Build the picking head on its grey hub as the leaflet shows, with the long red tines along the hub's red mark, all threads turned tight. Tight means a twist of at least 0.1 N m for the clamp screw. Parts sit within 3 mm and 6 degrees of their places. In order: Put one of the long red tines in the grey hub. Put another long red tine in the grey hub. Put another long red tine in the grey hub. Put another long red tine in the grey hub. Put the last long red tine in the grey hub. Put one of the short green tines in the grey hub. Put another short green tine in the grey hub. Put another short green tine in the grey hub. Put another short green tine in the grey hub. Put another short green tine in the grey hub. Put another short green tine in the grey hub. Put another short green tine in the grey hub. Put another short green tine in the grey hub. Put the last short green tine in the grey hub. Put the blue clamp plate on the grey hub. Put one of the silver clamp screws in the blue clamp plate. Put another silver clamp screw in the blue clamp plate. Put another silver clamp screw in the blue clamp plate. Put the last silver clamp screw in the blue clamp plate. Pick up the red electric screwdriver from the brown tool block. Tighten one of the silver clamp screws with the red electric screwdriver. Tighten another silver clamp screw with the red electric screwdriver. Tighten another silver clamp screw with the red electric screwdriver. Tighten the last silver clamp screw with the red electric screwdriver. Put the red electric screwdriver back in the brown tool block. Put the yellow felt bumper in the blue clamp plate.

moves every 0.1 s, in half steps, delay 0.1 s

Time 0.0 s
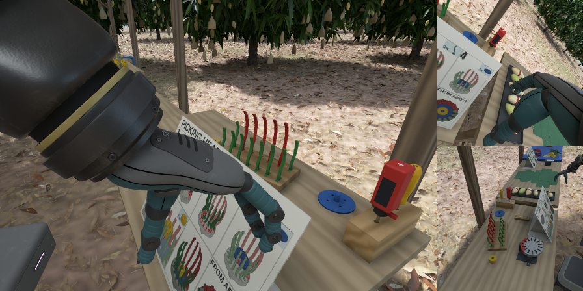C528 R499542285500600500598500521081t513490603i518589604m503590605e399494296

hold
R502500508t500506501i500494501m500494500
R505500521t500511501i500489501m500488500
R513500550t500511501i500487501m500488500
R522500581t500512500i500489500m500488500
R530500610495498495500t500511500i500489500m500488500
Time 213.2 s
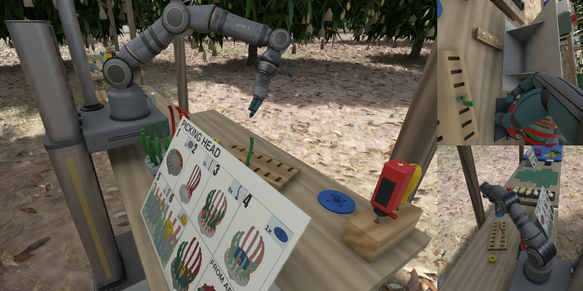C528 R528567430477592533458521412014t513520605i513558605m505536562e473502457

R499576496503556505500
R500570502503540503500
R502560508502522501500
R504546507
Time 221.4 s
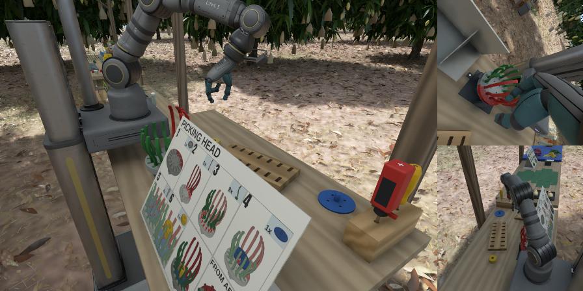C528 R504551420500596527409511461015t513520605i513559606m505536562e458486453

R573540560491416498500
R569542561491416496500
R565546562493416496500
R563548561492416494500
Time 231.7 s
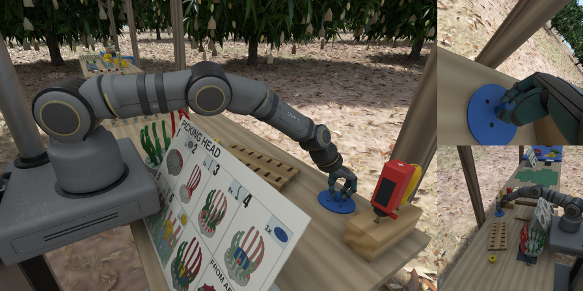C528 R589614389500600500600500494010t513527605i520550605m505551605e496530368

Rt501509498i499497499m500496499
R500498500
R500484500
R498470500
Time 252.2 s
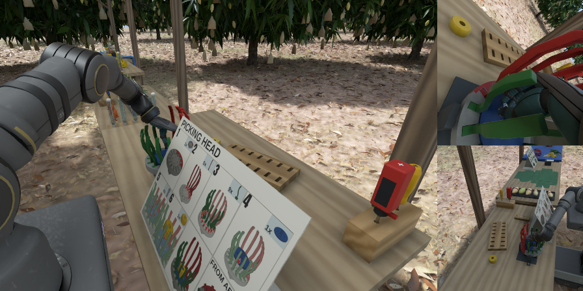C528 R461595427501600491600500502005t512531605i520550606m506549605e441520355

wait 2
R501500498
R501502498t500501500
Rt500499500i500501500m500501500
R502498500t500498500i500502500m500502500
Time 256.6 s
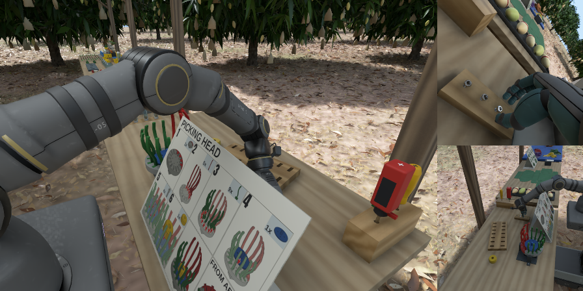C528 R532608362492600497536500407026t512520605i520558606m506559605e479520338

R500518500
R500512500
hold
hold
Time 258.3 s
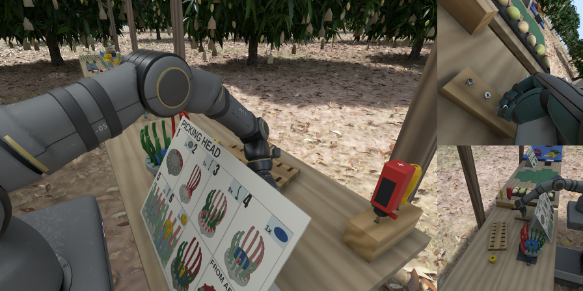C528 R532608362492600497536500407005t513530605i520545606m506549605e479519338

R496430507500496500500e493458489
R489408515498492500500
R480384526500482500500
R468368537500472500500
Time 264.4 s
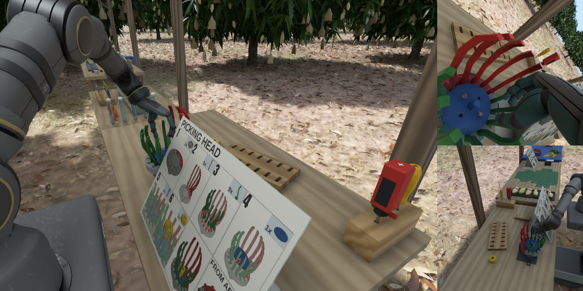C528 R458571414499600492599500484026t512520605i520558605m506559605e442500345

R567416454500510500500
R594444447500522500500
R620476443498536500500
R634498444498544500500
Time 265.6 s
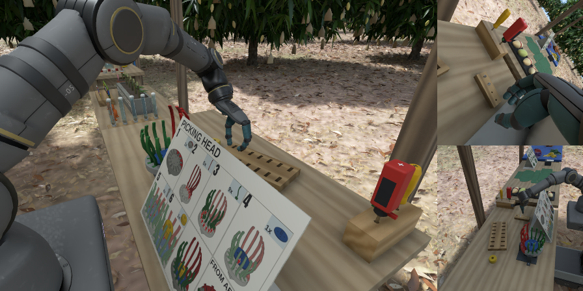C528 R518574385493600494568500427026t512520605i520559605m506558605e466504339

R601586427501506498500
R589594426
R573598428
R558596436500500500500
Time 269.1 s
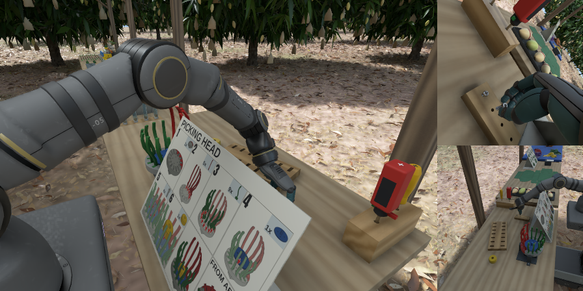C528 R539601367494600494566500425005t512531604i520550605m505547605e477514336

R457374542500498500500i499499500e470440489
R446366549500490500500
R440368550500480500500
R431374554500464502500i500499500
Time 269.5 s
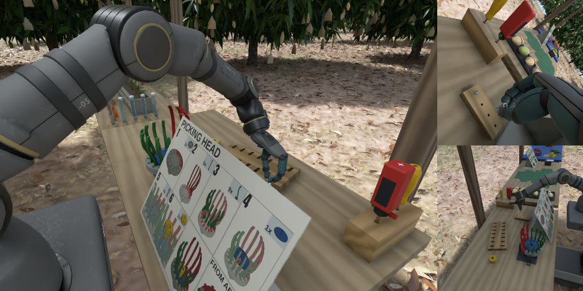C528 R531580375494600494568500427005t512531604i520550605m505547605e471503334

R423382556500448502500
R412390561500432500500
R402402562500422500500
R389420565498418500500
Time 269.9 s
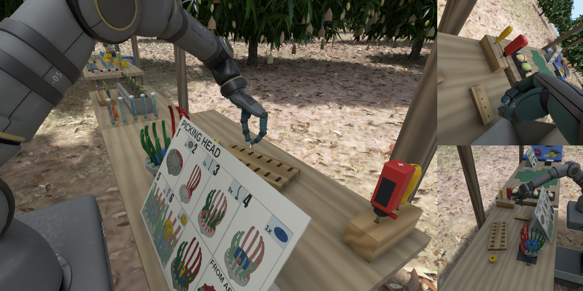C528 R518560385496600493588500452005t512531604i520550605m505547605e460490329

R378438566498418500500
R370460566500418500500
R364480565500418500500
R363500563500416502500
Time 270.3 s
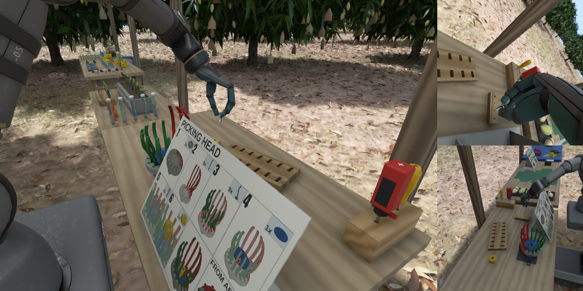C528 R496550396500600491600500500005t512531604i520550605m505547605e451482323

R363518561500416502500
R367538560500418502500
R373552559500418500500
R390570556500422500500
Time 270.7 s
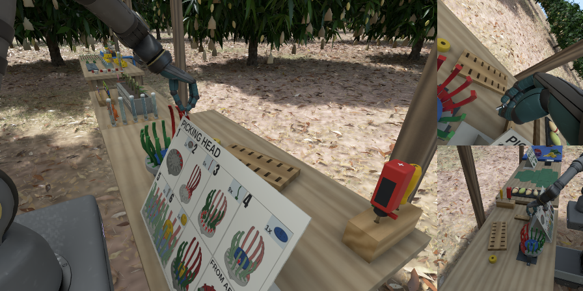C528 R473553407505600492588500548005t512531604i520550605m505547605e446480322

R412582551500428502500
R451596543500438502500
R488602536500450502500e529536542
R527602524500464502500
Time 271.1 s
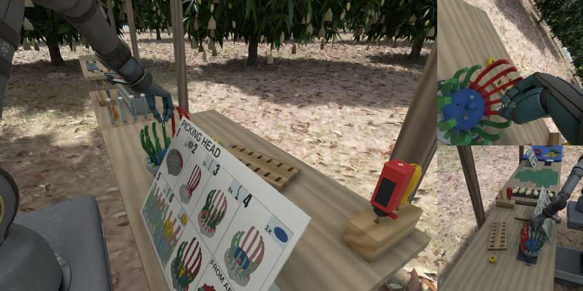C528 R458568416508600494561500580005t512531604i520550605m505547605e448485328

R545594514502476501500
R545580505
R531568500502494500500
R516554500
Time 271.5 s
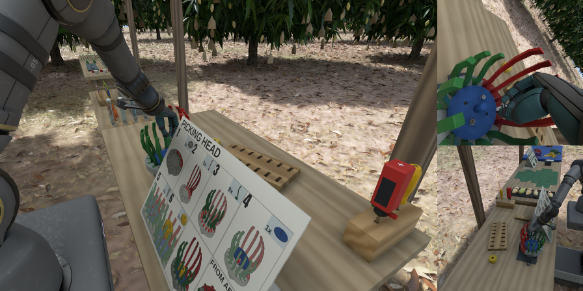C528 R464584419508600496549500587005t512531604i520550605m505547605e452491334

R508542500
R504524499
hold
hold
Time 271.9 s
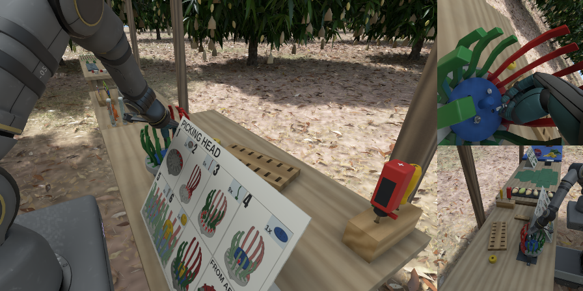C528 R465591419508600496548500588005t512531604i520550605m505547605e452493337

R501500498
hold
hold
R501502498
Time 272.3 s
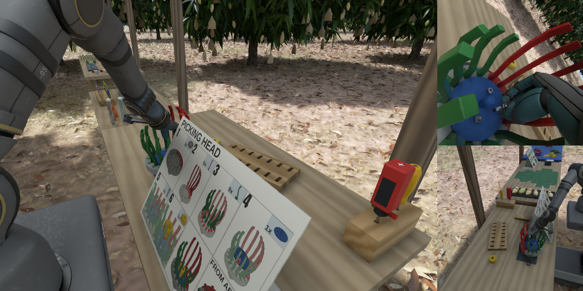C528 R465591419508600496548500588005t512531604i520550605m505547605e452493337

R499506496
R499508496
R500508498
R501508498
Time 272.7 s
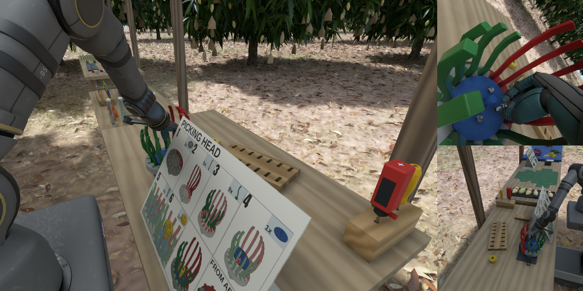C528 R465592419508600496548500588005t512531604i520550605m505547605e452493337

R501506498
R501504498
hold
hold
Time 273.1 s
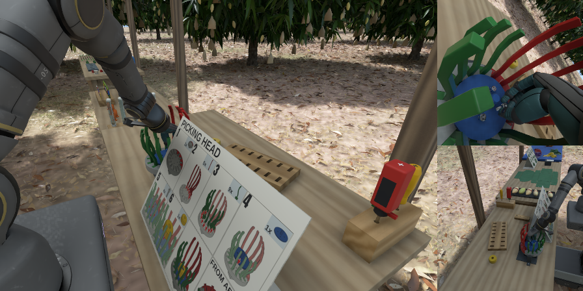C528 R465593419508600496548500588005t512531604i520550605m505547605e451494338

hold
R502500500
R502502500
R502506500
R502506500
hold
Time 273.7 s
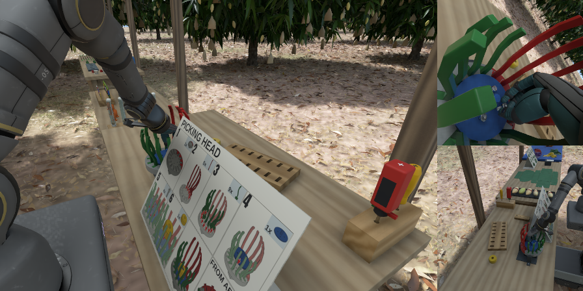C528 R465594419508600496548500588005t512531604i520550605m505547605e451494338

hold
hold
R501502498
Rt500501500
Rt500499500i500501500m500501500
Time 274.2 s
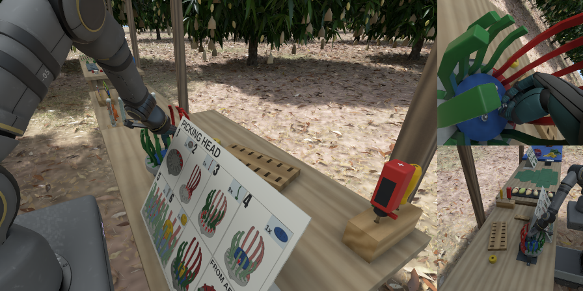C528 R465595419508600496548500588005t512531604i520550605m505547605e451495339

Rt500498500i500502500m500502500
R502486500t500498500i500503500m500503500
R502466500t500497500i500503500m500503500
R500438500t500492500i500507500m500508500
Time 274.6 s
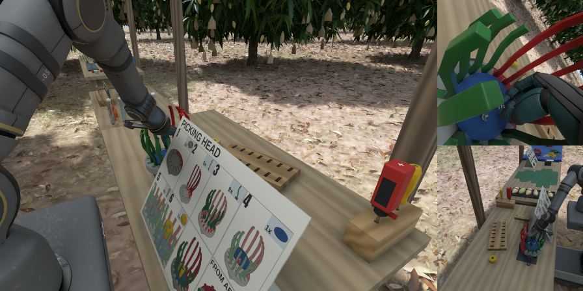C528 R465594419508600496548500588009t512529604i520552605m505549605e452494338

R500420498t500491500m500509500
R491408496500502500500i500504500
R480404495499506502500
R467392492499520502500
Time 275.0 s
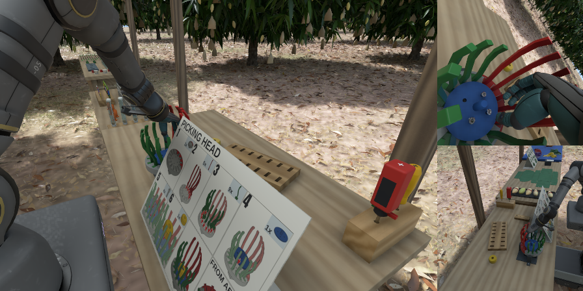C528 R464581419508600496549499587025t512521605i520558605m505558605e451488331

R461382485500534500500
R473386476500544500500
R498402468500550500500
R540430461500556500500
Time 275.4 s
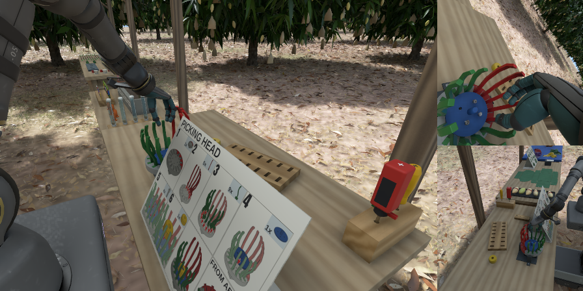C528 R459561416507600495565500576026t512520604i520559605m505559605e446482325

R574456457500560500500
R607482450500568500500
R629502447498574500500
R639518446498580500500
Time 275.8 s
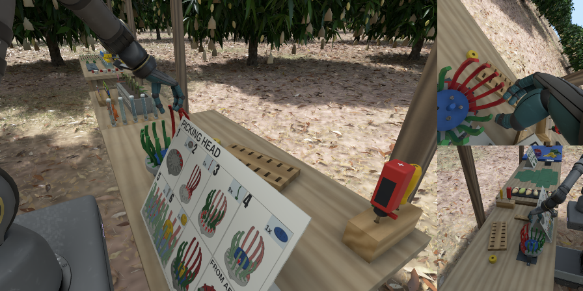C528 R471554409504600493588500548026t512520604i520559605m505559605e447481323

R642530448498582500500e543530532
R640538448500582498500e549540537
R637542447500582498500
R635548447500580498500
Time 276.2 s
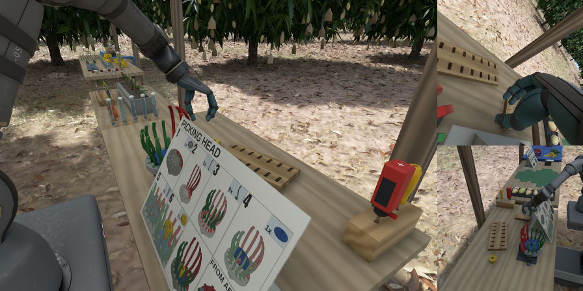C528 R495559400500600491600500501026t512520604i520559605m505559605e455488329

R633552448500576500500
R631558446500562500500
R628562445500544500500
R621570441500524498500
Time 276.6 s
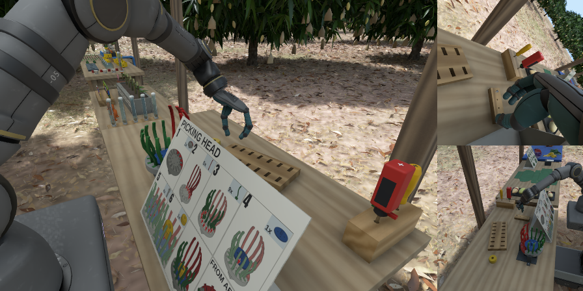C528 R518569391496600492591500459026t512520604i520559605m505559605e465499335

R616578438501512498500
R605590434
R595596435
R575602436
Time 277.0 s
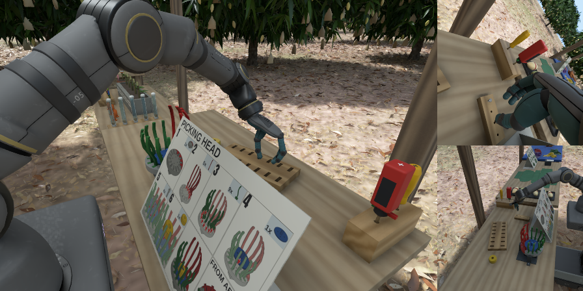C528 R537583381496600492587500451026t512520604i520559605m505559605e474507335

R556602443
R534592454
R519580468
R508560482
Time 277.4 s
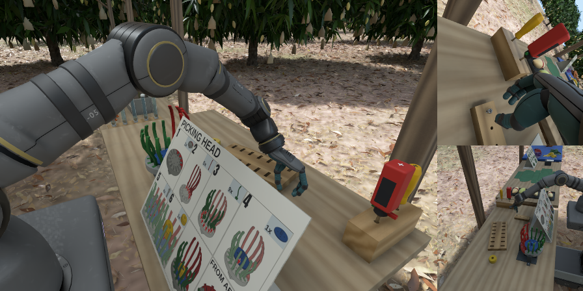C528 R547600372496600492587500452026t512520604i520559605m505559605e479514335

R502546491
R500526498e508516500
hold
hold
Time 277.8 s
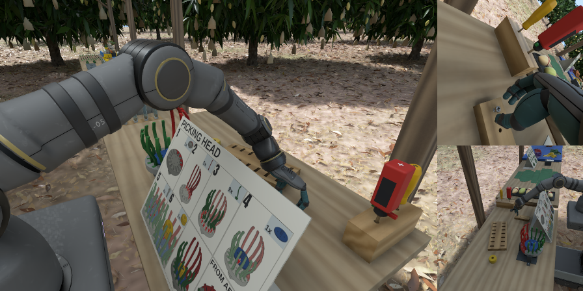C528 R547608370496600492587500452026t512520604i520559605m505559605e480518335

hold
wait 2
R500508500
R500516500500498500500
R500518500
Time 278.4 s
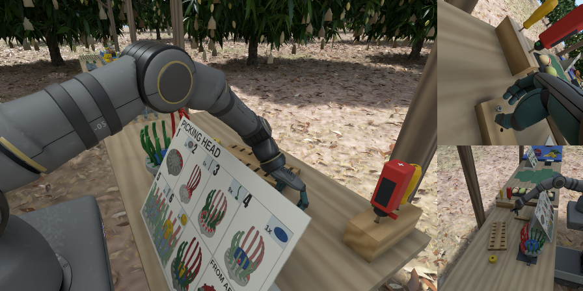C528 R547608370496600493587500452026t512520604i520559605m505559605e480518335

R501512498
R501506498
hold
hold
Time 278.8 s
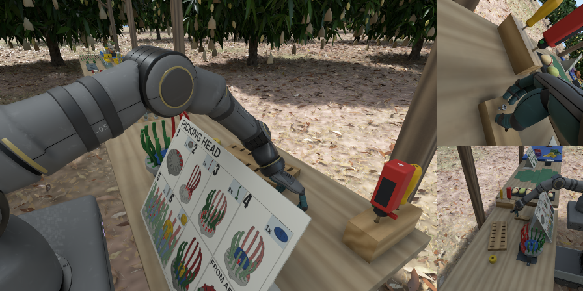C528 R547611370496600492588500452026t512520604i520559605m505559605e481519336

hold
R500500500t501504500i500497500m500498500
Rt501506500i500495500m500495500
Ri500495500
R500500498t500505500i500495500m500495500
Rt500504500i500495500m500495500
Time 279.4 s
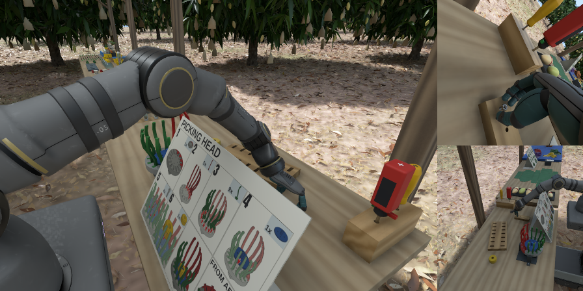C528 R547611370496600492588500452016t513525604i520554605m505555605e481520336

Rt500504500i500495500m501495500
Rt500504500i500495500m501495500
R502498500t500504500i500495500m500495500
R502488500t500505500i500494500m500495500
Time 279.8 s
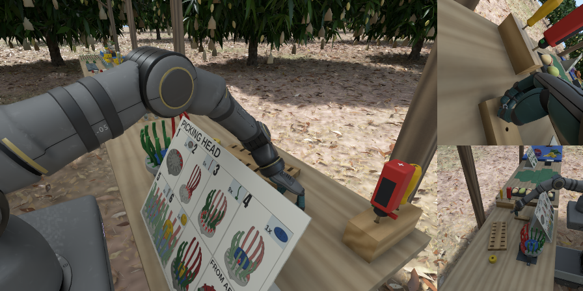C528 R547611370496600492588500452006t513529605i520548606m506549605e481520336

R500476500t500501499i500499499m500500499
R498462500m500501499
R491454504i499501499
R479440516499496502500
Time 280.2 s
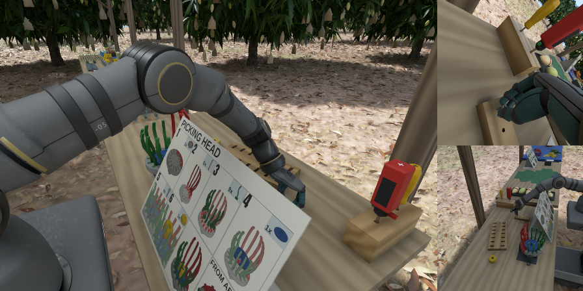C528 R547607370496600493588500452006t513529604i520547605m506548605e480516335

R464428528499492502500
R446410540500480500500
R430398551500466500500
R420390559500448500500
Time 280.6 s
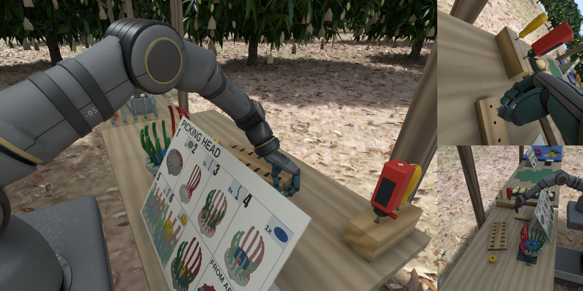C528 R540594376496600492591500459006t513529604i520548605m506549605e474505334

R414390561500436500500m500499500
R410392562500426500500
R406394561500420500500
R402396562499418502500
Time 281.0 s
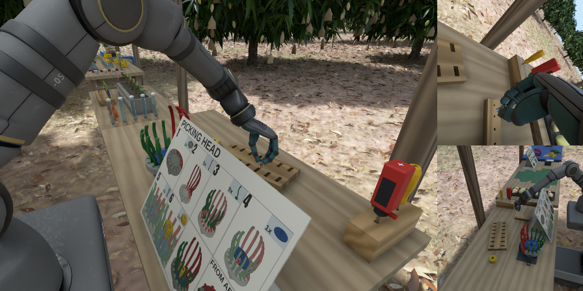C528 R525575386500600491600499496006t513529604i520548605m506548605e463490327

R400400562500418502500
R396408561500418502500
R391414560500418500500
R383424558500418500500
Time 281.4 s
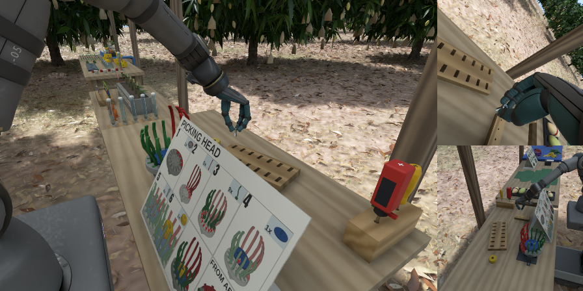C528 R508558397504600492590500544006t513529604i520548605m506548605e456481318

R376434556500418500500
R367452554500418502500e485484473
R364472551500418502500e496492483
R364504549500418502500
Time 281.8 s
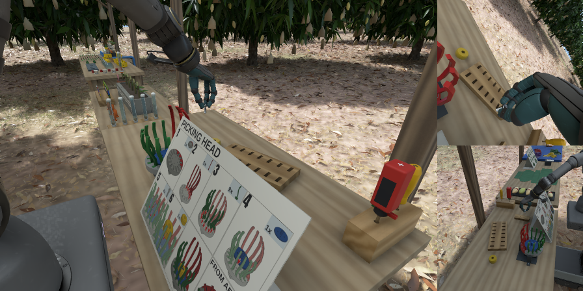C528 R486548407508600495558500581006t513529604i520548605m506548605e452478313

R367534546500418502500
R383570542500420502500
R403600539500424502500
R429622536500434502500
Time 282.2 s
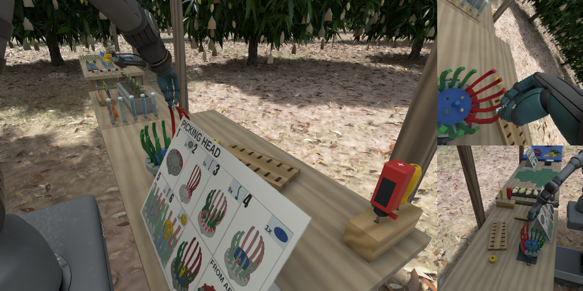C528 R463554415509600499514500599006t513529604i520548605m506548605e457481317

R446632532500446502500
R465626525500464502500
R478612518500478502500
R488590511
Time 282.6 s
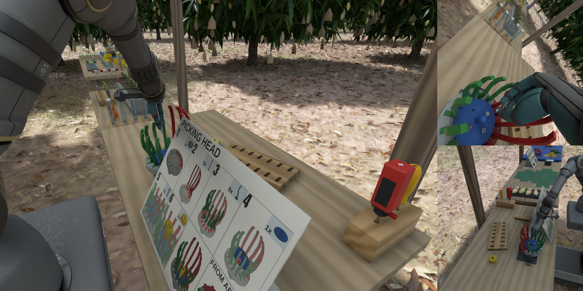C528 R454576421509600501483500599006t513529604i520548605m506548605e464491328

R495574505500496500500
R500556502
R502542500
R501526498
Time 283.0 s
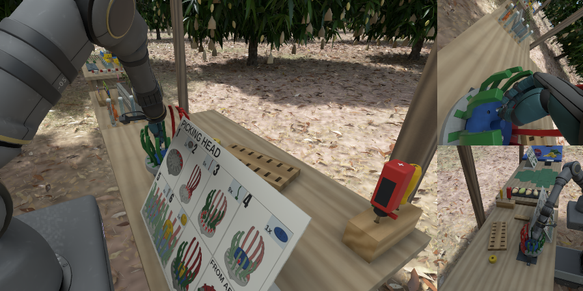C528 R453589422509600501480500598006t513529604i520548605m506548605e463495334

hold
hold
hold
hold
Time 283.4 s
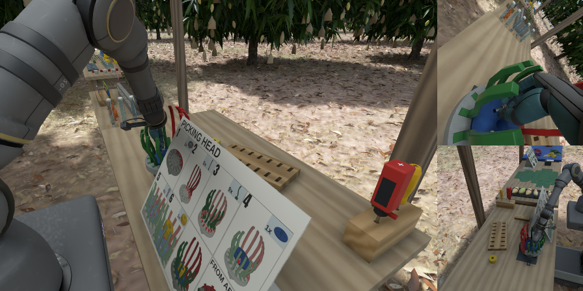C528 R453591422509600502481500598006t513529604i520548605m506548605e462496334

R502502500
R501504498
R501506498
R501506498
R502508500
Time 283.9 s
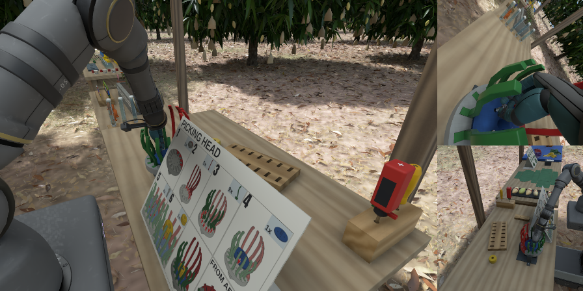C528 R453592422509600502481500598006t513529604i520548605m506548605e462496335

R502508500
hold
hold
hold
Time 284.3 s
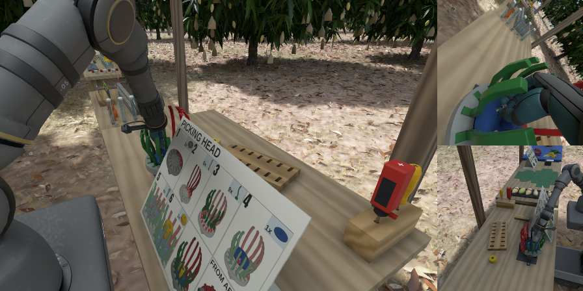C528 R453593422509600502481500598006t513529604i520548605m506548605e462497335

R501500498
R501502498
R501504496
R500506498
R500504498
hold
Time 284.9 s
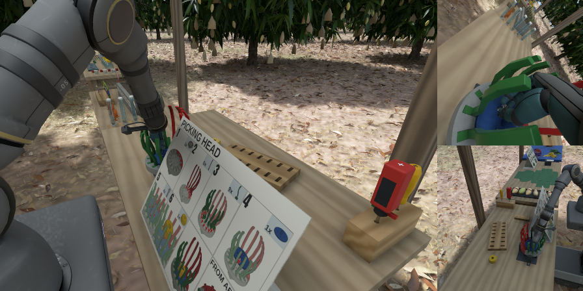C528 R453594422509600502481500598006t513529604i520548605m506548605e462497336

hold
hold
R501500498t500501500
Rt501500500
R502502500t500499500i500501500m500501500
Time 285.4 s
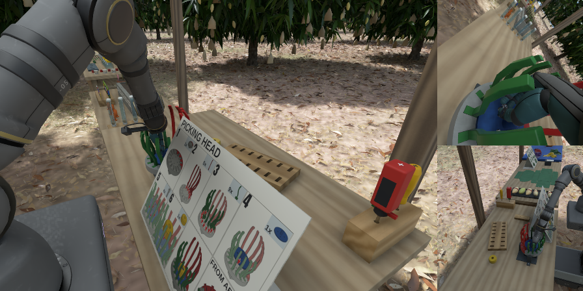C528 R453595422509600502481500598006t513529604i520548605m506548605e461497336

R502498500t500498500i500502500m500502500
R502484500t500497500i500503500m500503500
R501464498t500496500i500505500m500505500
R501436498t500492500i500509500m500509500
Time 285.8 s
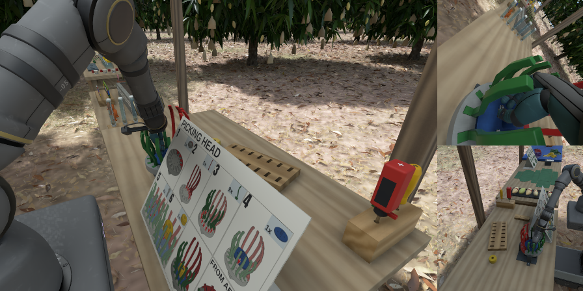C528 R453593422509600502481500598012t513526604i520551605m506551605e462496335

R503414497t500494500
R513390495
R526378489
R550370479e536472429
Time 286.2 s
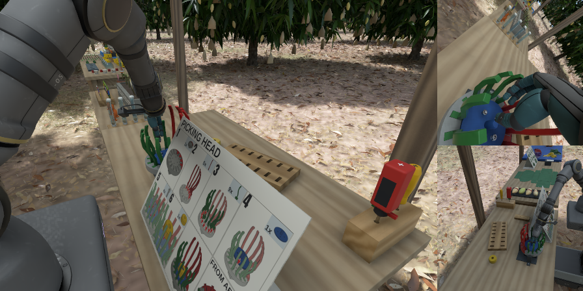C528 R455576422509600502481500598025t513521604i520558605m506559605e465491327

R570374466e536474423
R593388450500506502500e534476415
R607412434500512502500
R619442423499522502500
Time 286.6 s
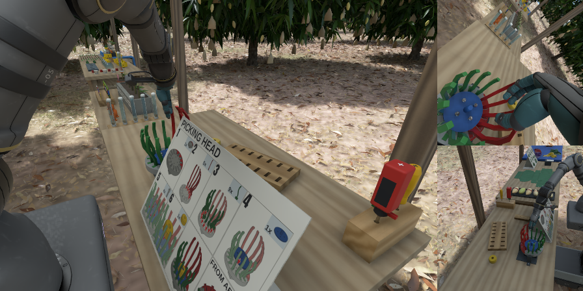C528 R468556414508600502483499599025t513520604i520558605m506559605e471486313

R625468413499528502500
R627492408499534502500
R626506404499536502500
R626520402499538502500
